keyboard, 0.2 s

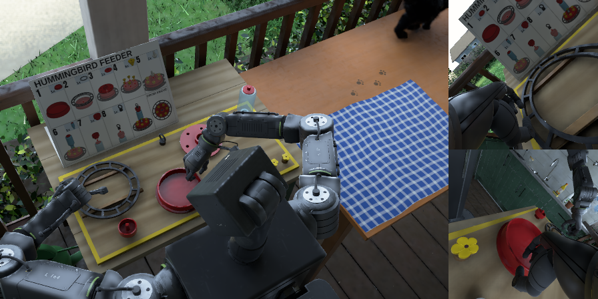R 15 1244 791, -1 100 0, -72 0 -70, 9, tips 15 24 91, 15 55 92, 6 37 59, -8 34 52, -18 34 47. L -341 1239 690, 0 100 0, 51 0 -86, 9, tips 15 -24 91, 14 -55 91, 6 -37 62, -8 -33 56, -18 -33 50. Base. Camera 1281, 7 81 59, 100 -8 0

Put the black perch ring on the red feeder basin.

R> a16 r18 e9 middle 0 0 1 ring 0 0 1
